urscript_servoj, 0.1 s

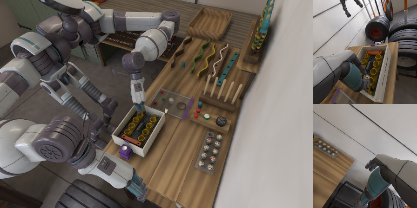R joints 134 74 -83 100 -100 74 -154, 750 -484 284, -1 0 -100, 100 0 -1, 119, tips 21 -14 152, 30 130 154, 6 130 155. L joints 120 32 -88 127 61 -69 53, 573 -103 111, -1 1 -100, -69 72 2, 7, tips 21 -38 153, 24 -76 155, 9 -55 81. Torso joints 353. Base. Camera 930 -586 880, -29 56 -78, 90 44 -2
servoj([2.3410, 1.2996, -1.4492, 1.7481, -1.7443, 1.2978, -2.6799]) # right
rq_move(0) # right
set_thumb([0.021, -0.014, 0.152]) # right
set_index([0.030, 0.130, 0.154]) # right
set_middle([0.006, 0.130, 0.155]) # right
servoj([2.1001, 0.5598, -1.5320, 2.2140, 1.0598, -1.1996, 0.9307]) # left
rq_move(240) # left
set_thumb([0.021, -0.038, 0.153]) # left
set_index([0.024, -0.076, 0.155]) # left
set_middle([0.009, -0.055, 0.081]) # left
set_torso([0.353])
set_base([0.000, 0.000, 0.0000])

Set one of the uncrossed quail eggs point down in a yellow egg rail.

servoj([2.0889, 0.5641, -1.5361, 2.2150, 1.0441, -1.1921, 0.9305]) # left
rq_move(255) # left
set_thumb([0.022, -0.045, 0.151]) # left
set_index([0.025, -0.070, 0.153]) # left
set_base([0.000, 0.000, 0.0001])
